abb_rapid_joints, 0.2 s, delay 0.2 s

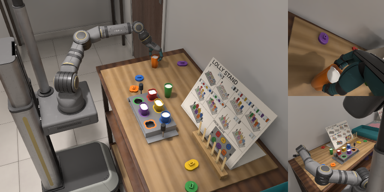R joints 115 -69 93 73 46 63 40, 591 131 75, 0 0 -100, 73 -68 0, 36, tips 13 12 105, 20 61 105, 5 60 106. Torso joints 423. Base. Camera 49 -1163 1046, 25 70 -67, 94 -34 0
MoveAbsJ [115.1,-69.0,93.5,73.2,46.1,63.2,40.0], vmax, fine, tool0;
g_MoveTo 36.4;
Set_thumb [12.8,11.6,104.9];
Set_index [19.9,60.8,105.1];
Set_middle [5.3,60.5,105.5];
Set_torso [423.1];
Set_base [0.0,0.0,0.0];

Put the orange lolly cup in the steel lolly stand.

MoveAbsJ [114.6,-66.5,92.3,73.9,45.2,63.9,37.3], vmax, fine, tool0;
g_MoveTo 19.6;
Set_thumb [13.8,27.9,102.3];
Set_index [18.9,52.1,104.1];
Set_middle [5.4,52.9,103.2];
